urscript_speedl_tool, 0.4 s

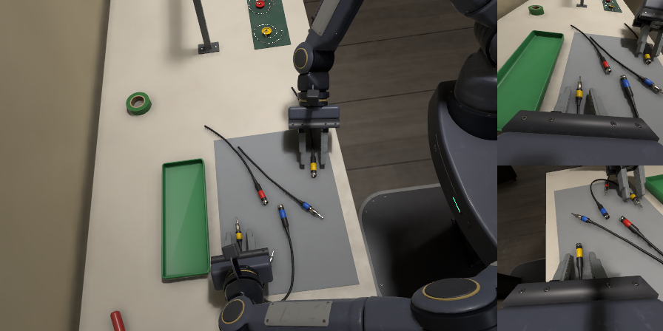R 81 779 414, -2 64 -77, -100 0 3, 34. L -87 779 234, -12 57 82, 99 0 14, 34. Camera 795, -8 89 46, 100 9 0

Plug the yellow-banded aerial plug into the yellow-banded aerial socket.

speedl(in_tool([0.000, 0.000, 0.000, 0.00, 0.00, 0.00]), a=5) # right
rq_move(255) # right
speedl(in_tool([0.001, 0.000, 0.000, 0.00, 0.00, 0.00]), a=5) # left
rq_move(255) # left
